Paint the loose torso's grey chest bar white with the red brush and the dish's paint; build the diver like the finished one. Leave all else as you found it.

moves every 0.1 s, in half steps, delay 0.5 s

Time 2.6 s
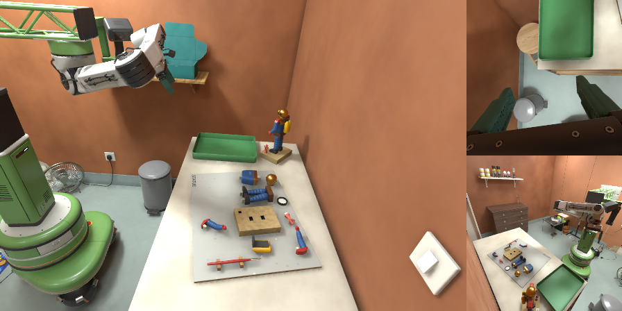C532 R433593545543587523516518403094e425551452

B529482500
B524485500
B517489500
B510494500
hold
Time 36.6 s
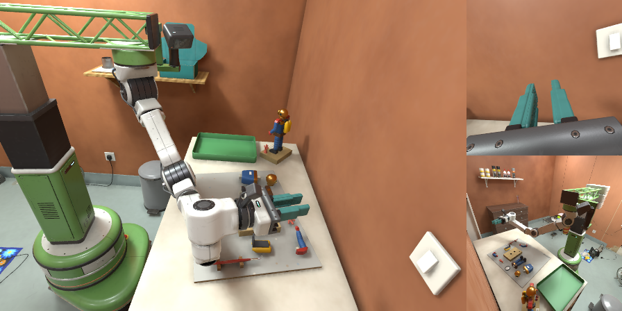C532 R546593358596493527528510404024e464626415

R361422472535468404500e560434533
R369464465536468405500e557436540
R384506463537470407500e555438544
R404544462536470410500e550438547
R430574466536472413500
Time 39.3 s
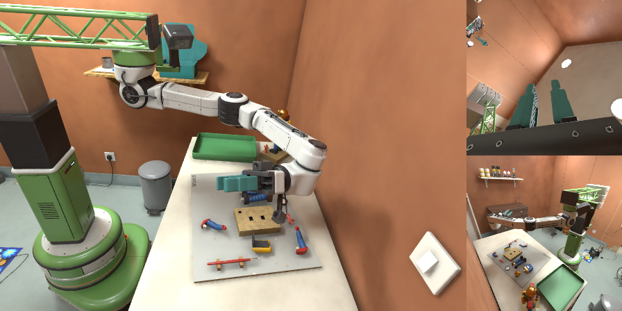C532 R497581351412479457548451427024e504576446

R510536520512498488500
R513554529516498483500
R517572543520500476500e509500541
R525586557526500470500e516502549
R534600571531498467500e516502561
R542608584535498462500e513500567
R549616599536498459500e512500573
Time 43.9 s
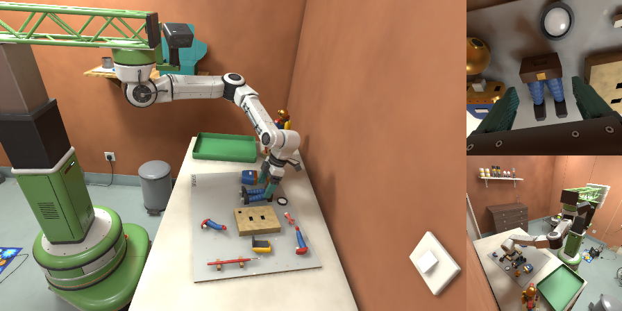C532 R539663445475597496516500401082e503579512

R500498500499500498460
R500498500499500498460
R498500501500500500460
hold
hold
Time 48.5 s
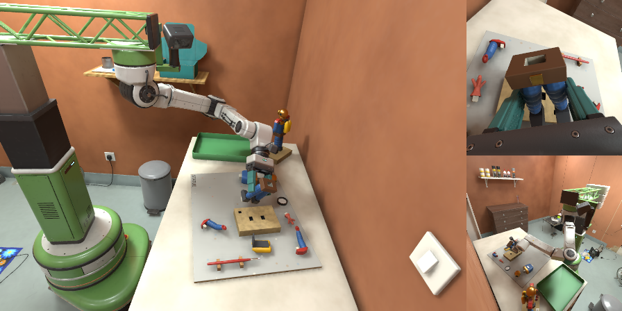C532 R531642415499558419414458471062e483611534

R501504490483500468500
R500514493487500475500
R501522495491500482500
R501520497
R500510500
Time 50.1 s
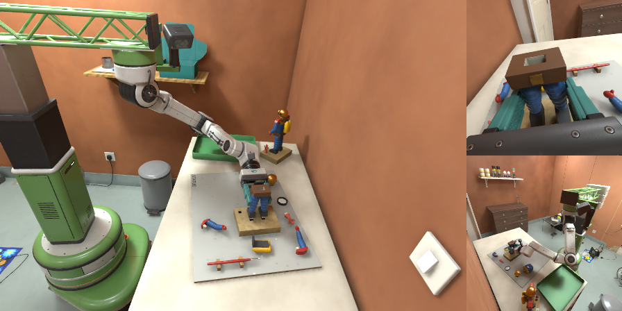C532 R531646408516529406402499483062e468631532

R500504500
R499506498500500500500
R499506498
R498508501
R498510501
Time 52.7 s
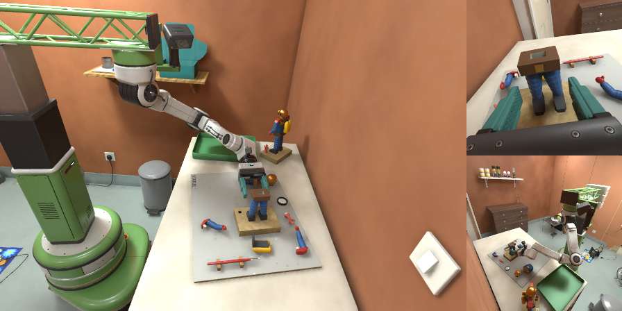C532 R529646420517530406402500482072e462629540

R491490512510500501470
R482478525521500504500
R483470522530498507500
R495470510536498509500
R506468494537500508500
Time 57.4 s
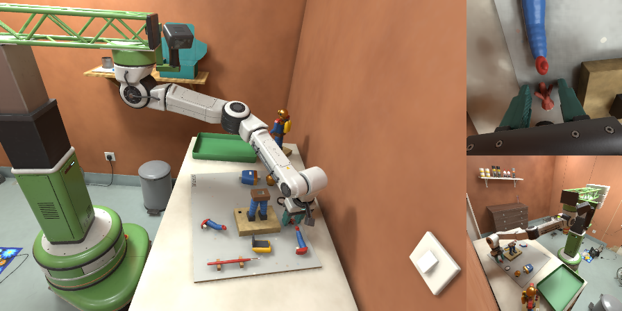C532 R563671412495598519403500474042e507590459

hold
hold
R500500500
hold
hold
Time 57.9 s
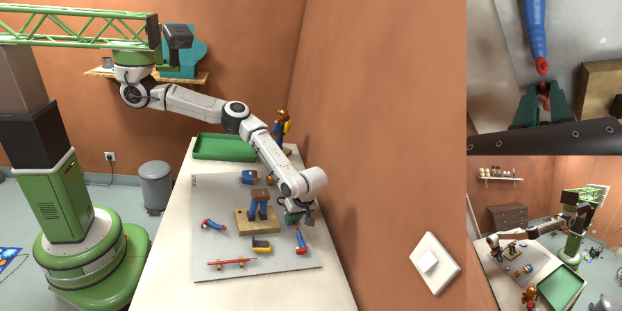C532 R563671412495598519403500474020e507590458

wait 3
R508472502
R518446503498500501500
R530434507489504502500
R530444510479510504500
R517456513472512503500
R500468512467514504500
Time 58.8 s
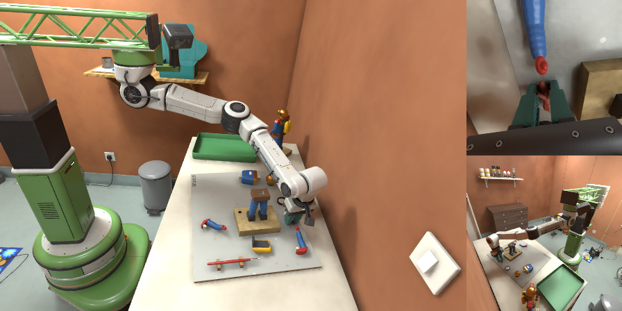C532 R563671412495598519403500474020e507590459

R486476511465516505500
R478476514465516505500
R466480514465514505500
R460482515466514506500
R456484515466516506500
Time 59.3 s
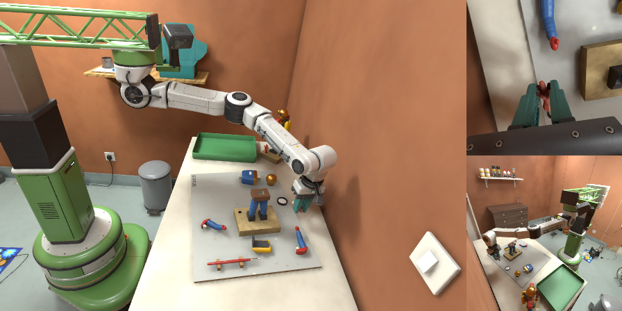C532 R569657414493600504402494481020e509583466

R451486516465516505500
R446488514467514504500
R441488515468514505500
R440490513466516506500
R437494512465516505500
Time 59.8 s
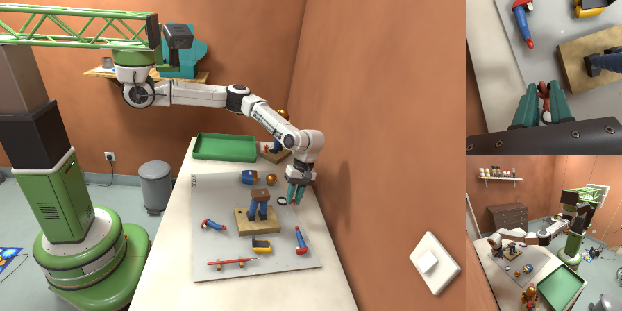C532 R560651418487595472401486500020e508584495

R438496510465516505500
R435496509466516506500
R437498508466516506500
R439498504466516506500
R442500500465516505500
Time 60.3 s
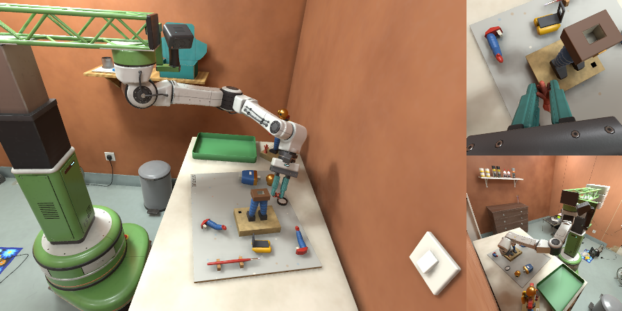C532 R546648422479584450402485516020e502591513

R444502497467516504500
R449502494467516504500
R456504489468516505500
R462506483466514506500
R467506480465514505500
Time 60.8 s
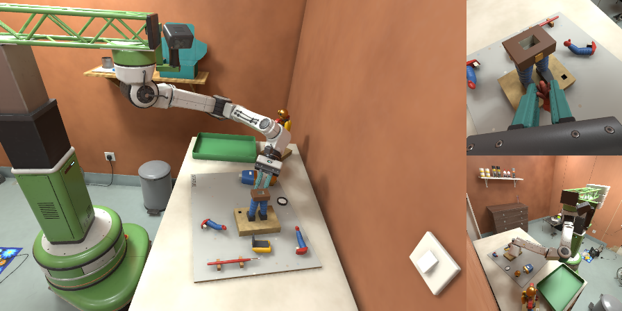C532 R529648423466562429407489535020e489609527

R474508476467516504500
R481510472470516504500
R489514474474512504500
R496518482482508502500
R498514489491504501500
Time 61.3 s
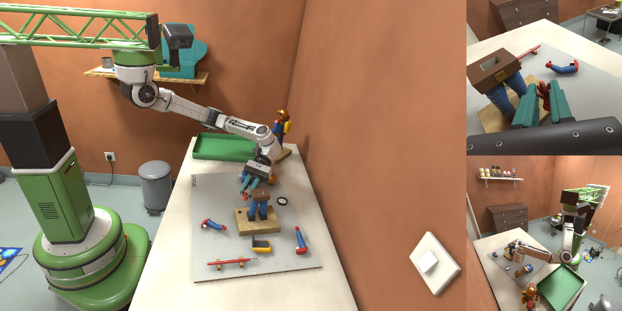C532 R518649421455539420412497548020e482621526

R500510496
R500504500
hold
hold
hold
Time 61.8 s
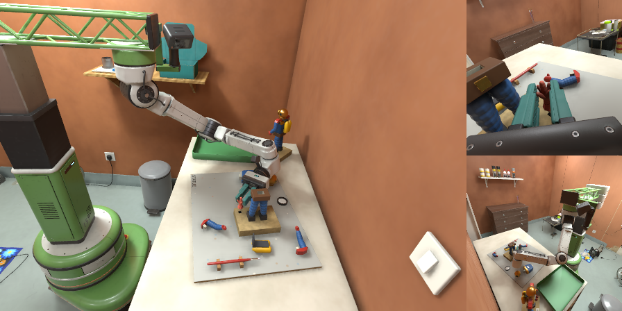C532 R515652415445519419418507557020e480632517

R498502501
R498506501
R500508500
R500506500
R500504500
R500504500
R500504500
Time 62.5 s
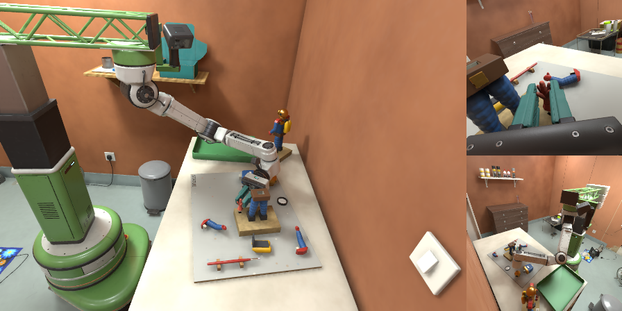C532 R515654415445519419418507557020e480633516

R500504500
R500508500
R499510498
R499510498
R500510500
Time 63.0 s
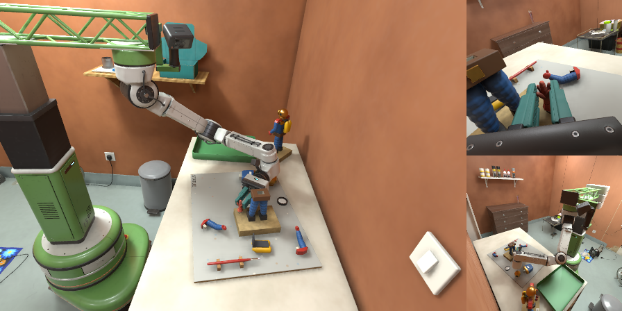C532 R515655415445519419418507557020e480633515

hold
hold
hold
R497502499500498500513
hold
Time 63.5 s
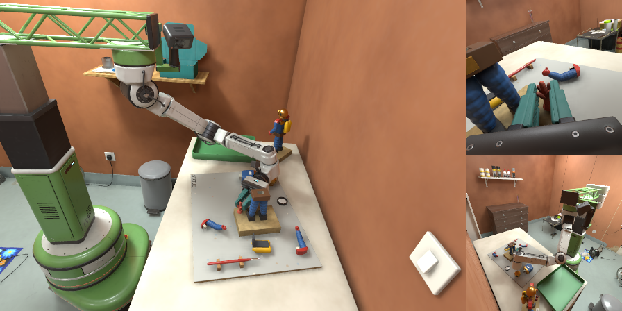C532 R515657415445519419418507557020e480634514

hold
hold
hold
hold
R507496507
R514492519
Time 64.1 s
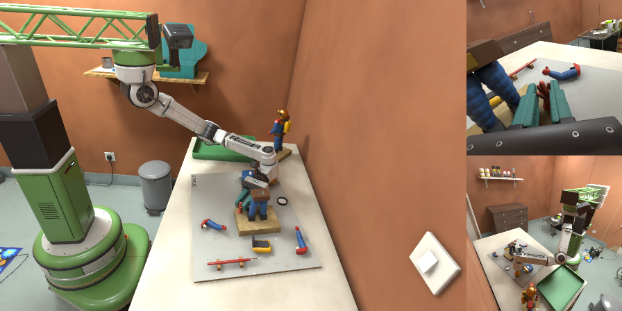C532 R515658415446518418418507556021e479635515

R524486535
R531482547
R532482548
R525486541
R517490527
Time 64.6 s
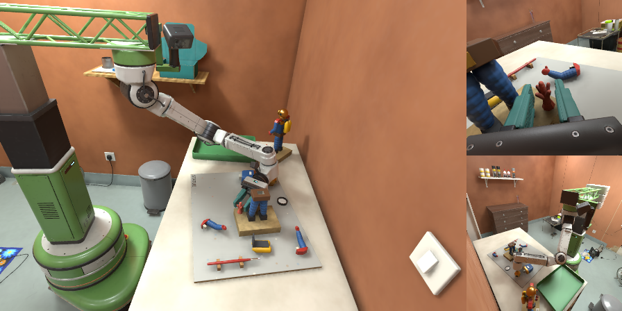C532 R515658415446519418418507556033e479634515

R508492514
R503496505
hold
R500500500
hold
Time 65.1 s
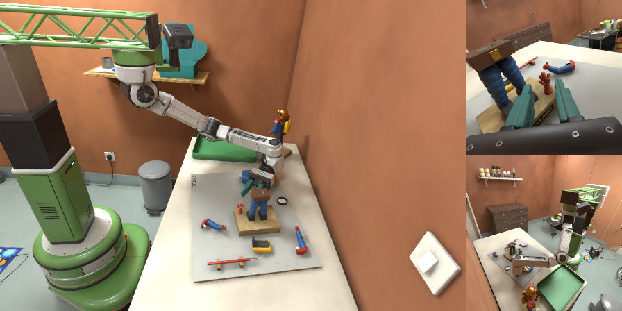C532 R522654426446519418418507556033e481630517

hold
R492490521510500505540
R485480540519500512540
R483478548525500515540
R484482543530500519540
R486486539531498521540
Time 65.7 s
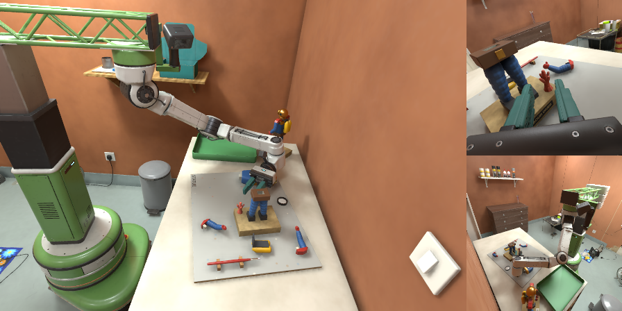C532 R523653428446519418418507556033e481629518

R489488535531498521540
R490490530532498518538
R493492527532496518500
R497492525532494518500
R500492526534494517500
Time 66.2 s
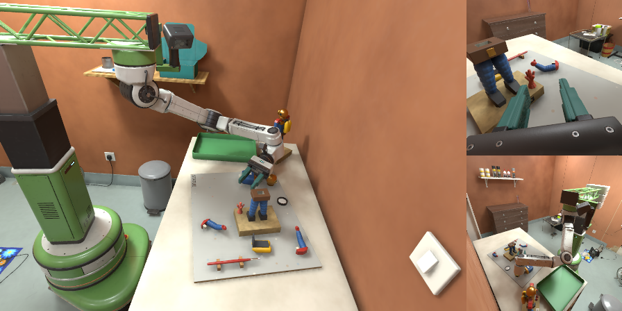C532 R520649438443528423418485555050e480624526

R504490526533494515500
R507492526533494515500
R510492524533492515500
R512490523533490515500
R514492522533490512500
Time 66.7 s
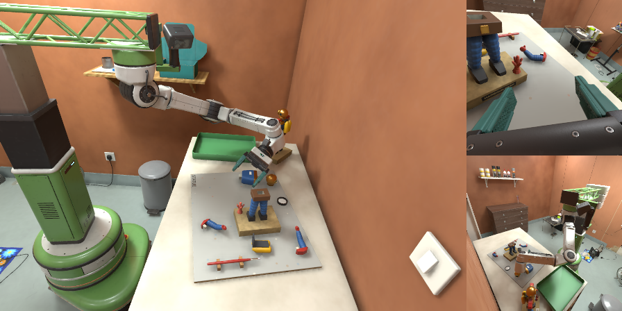C532 R518647446440541431421455541093e482612533

R516492523533490512500
R518494522533488512500
R520494521533488512500
R520494518532488511500
R520496518534486510500
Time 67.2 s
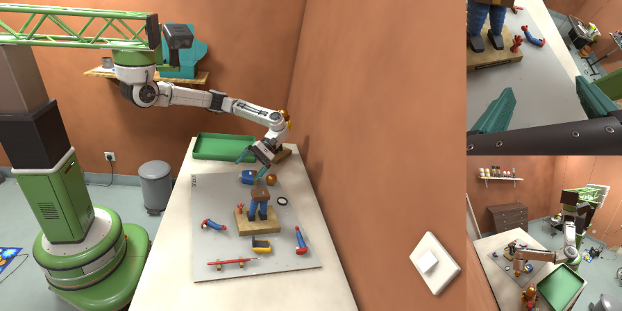C532 R521645452439551440426436521093e486602534

R522496517533484508500
R524496516533484508500
R524498516533484508500
R523498514533484508500
R521500515532484506500
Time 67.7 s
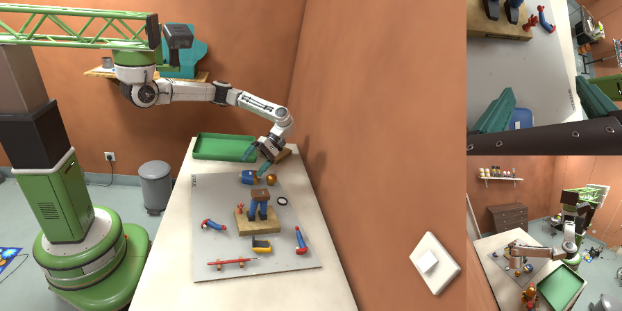C532 R526644457439561450433427492093e490591532

R523500514532484506500
R523500514533482504500
R523502511533482504500
R522504513533480504500
R522504513532480502500
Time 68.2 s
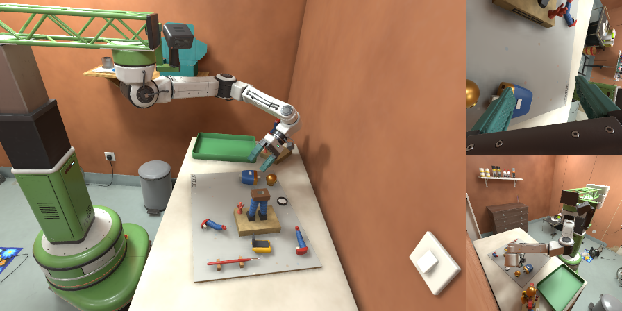C532 R532643462441571463442430458093e496581527

R520504514531480500500
R519506512531480500500
R519506512531480500500
R516506511531478500500
R516506511529478498500
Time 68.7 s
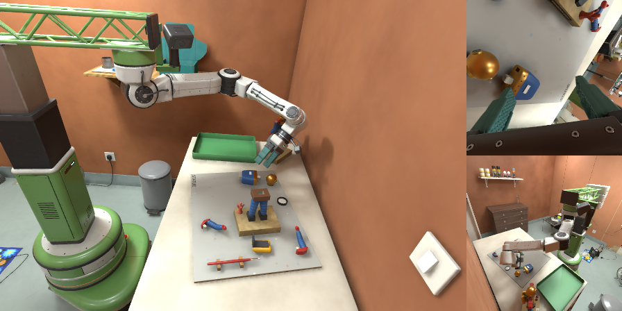C532 R538644465443578473453443433093e499575521

R515506512529478498500
R512510512531478497500
R509512511530478496500
R504516510527478495500
R502520511527478495500
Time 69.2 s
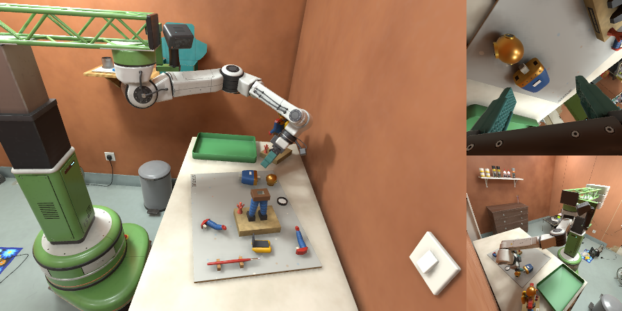C532 R543646468447584486470467411093e502570514

R495528508521482496500
R492532502514488496500e503500493
R492526502508494498500e501498495
R496512500e501498497
Re502500499
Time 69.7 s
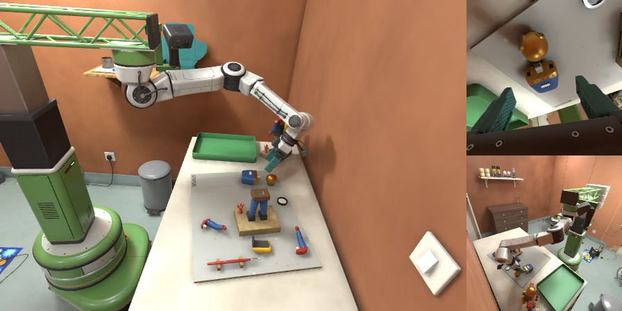C532 R545649471451587497487490401093e503567511

R500500500500500500500
hold
hold
hold
R479516501
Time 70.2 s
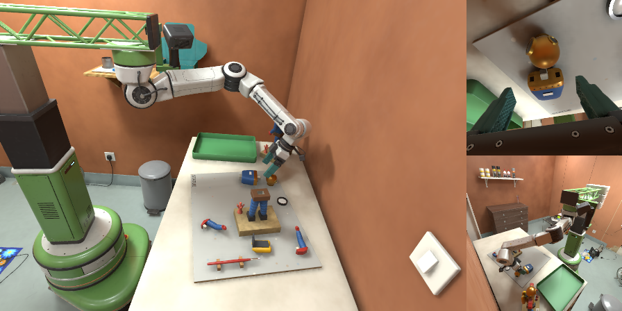C532 R544655472453588502495500400093e504567509

R462534502
R453542503
R456540501
R463534501
R472526501
R484514500
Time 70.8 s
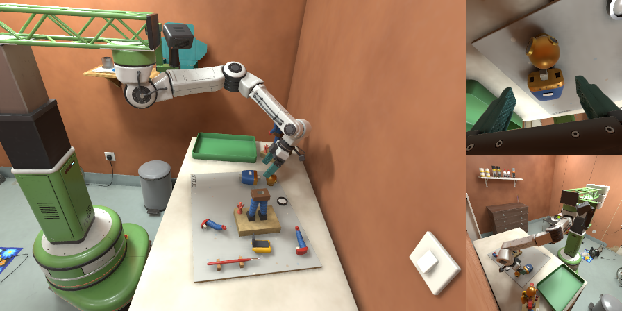C532 R543656472453588502495500400093e504567510

hold
R500500500
R499500498500500500460
R499500498500500500460
R500498500500500500460
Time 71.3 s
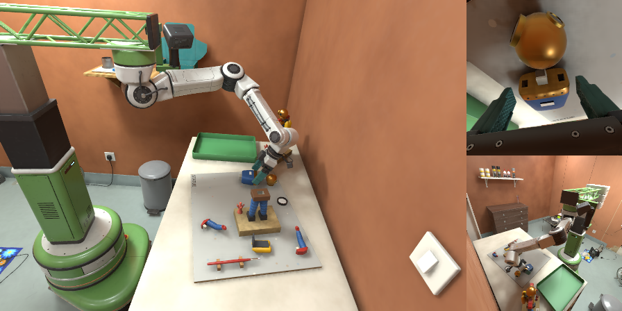C532 R533666472453588502495500400093e502569515

hold
R500498500500500500460
R500500500500500500460
R500500500500500500460
R500500500500500500490
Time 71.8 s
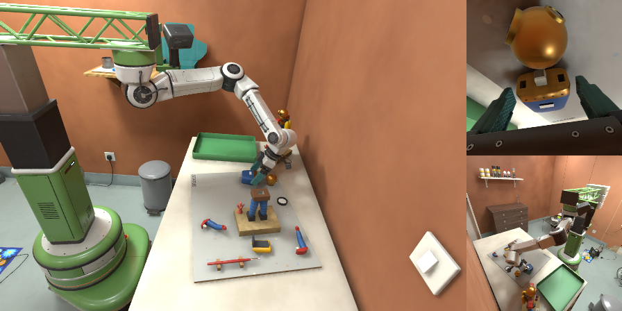C532 R532666472453588502495500400093e501569515

R500500500500500500490
R500500500500500500490
hold
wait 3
R500484500
R500470500
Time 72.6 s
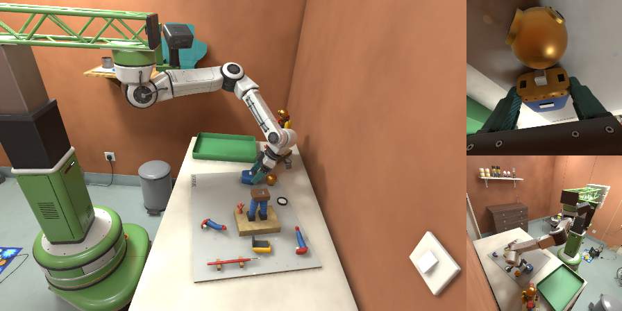C532 R532666472453588502495500400073e501569515

R500470500
R500482500
hold
hold
R500498500
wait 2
R500494500
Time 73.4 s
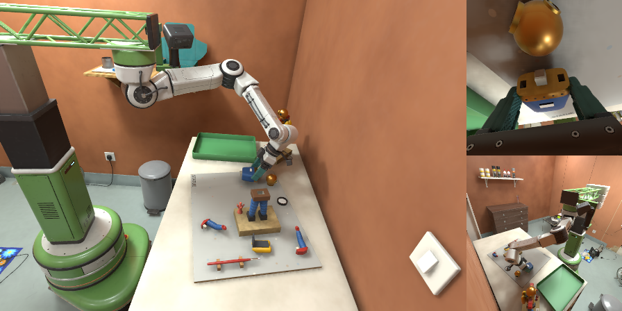C532 R532662472453588502495500400073e501566516

R500482500e499484503
R500464500e499466503
R500450500e498452501
R499446498e498450501
R499448498e498452501
R500450500e498454501
R500460500e500462500
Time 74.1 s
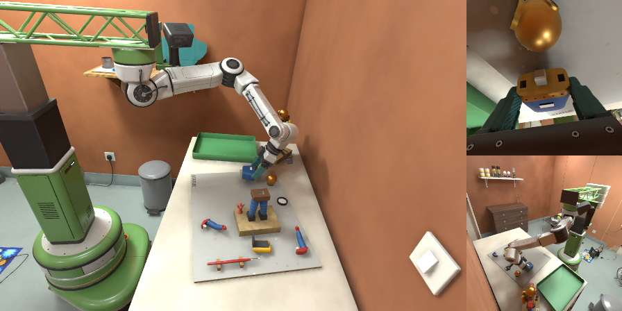C532 R532659472453588502495500400073e501564516

R500474500e502472499
hold
hold
hold
hold
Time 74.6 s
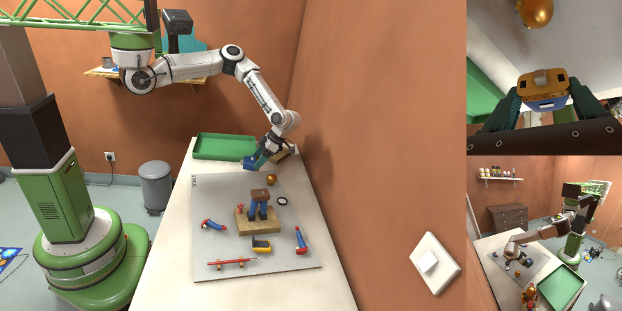C532 R532646472453588502495500400073e500552517

hold
R498494497493508500500
R498488492485516498500
R499484487479522496500
R498484482475524497500
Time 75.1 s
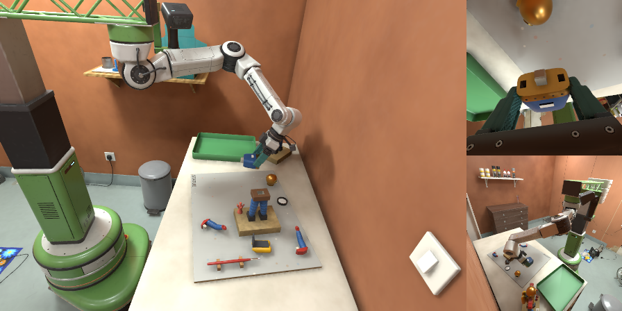C532 R532644472453588502495500400073e501549516

R499482475474526495500
R499480472473526493500
R499478468471526492500
R497478464471524492500
R497476460472522489500
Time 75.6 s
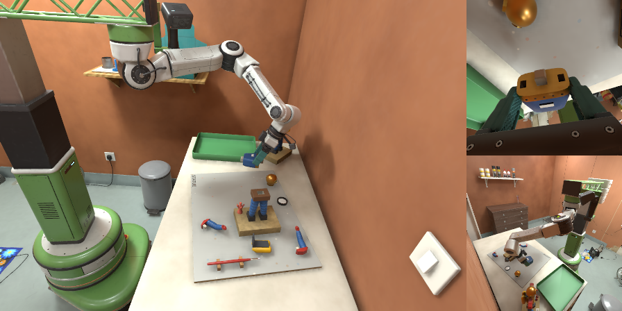C532 R532642470455589498483489402073e500548519

R497474457471522487500
R498474454471522487500
R497474453471520487500
R498474450470520485500
R498474450471520483500
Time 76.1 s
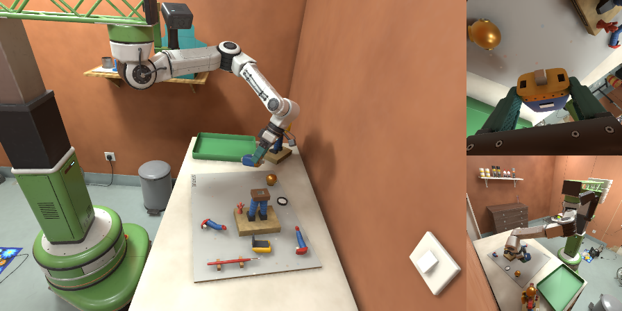C532 R531637462459590485460468414073e497550524

R498474450471518483500
R498472447472516482500
R498474447471514480500
R498474447470514478500
R498474450472514477500
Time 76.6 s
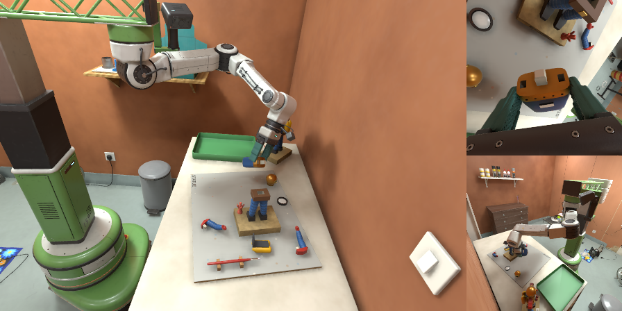C532 R531630450466589468440454435073e495552528

R498476450474512476500
R498478450474510476500
R499478452473510474500
R500480453473508474500
R500480458473506472500
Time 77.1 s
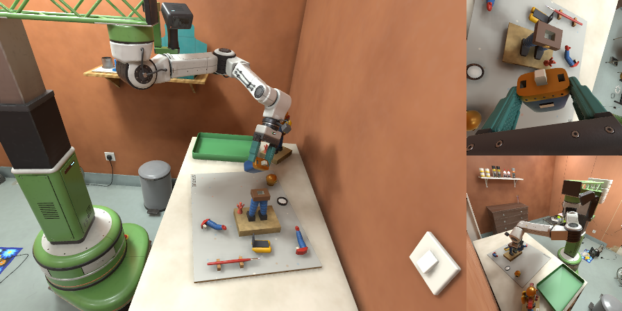C532 R530623435478583448421453459073e492558532

R501482460475506471500
R500484462475504471500
R501488467475502471500
R501492471477500470500
R502494476478500469500
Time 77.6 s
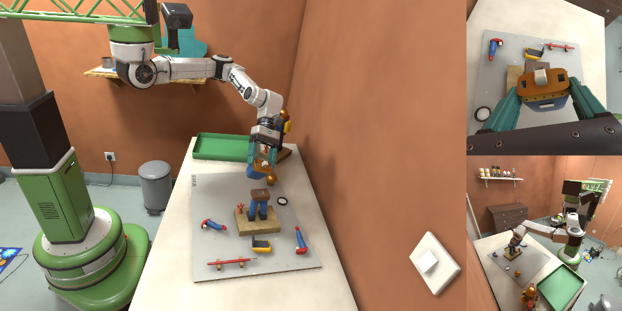C532 R530619423489573433410464475073e490564535

R501496478481498469500
R502506485484498474500
R501514490488498484500
R500516496493498493500
R500508500
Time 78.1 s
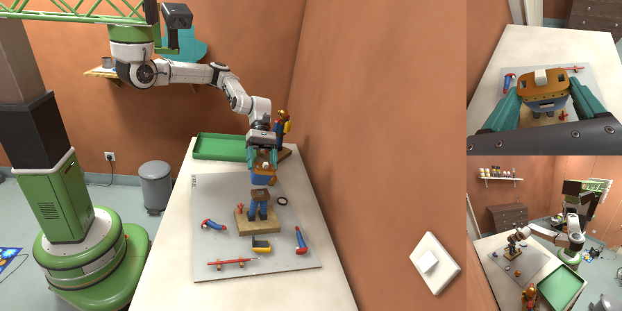C532 R530616414506558419403486483073e486573538

R500504500
hold
hold
hold
R500500500499500498500
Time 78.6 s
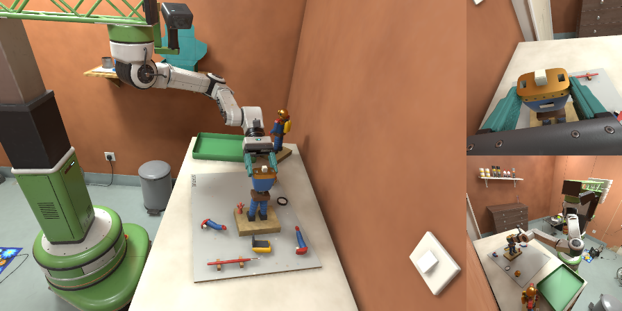C532 R531618412516547413402500482073e481586539

R499502498
R497504499
R497504499
R498504501
R500504500
hold
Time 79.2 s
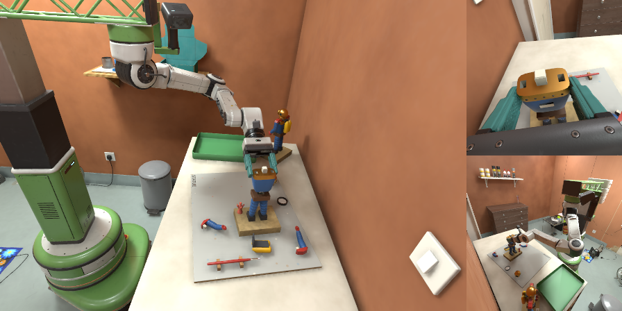C532 R531619411516547413402500482073e481587539

R500502500
R500504500
R500504500
R500504500
R500506500
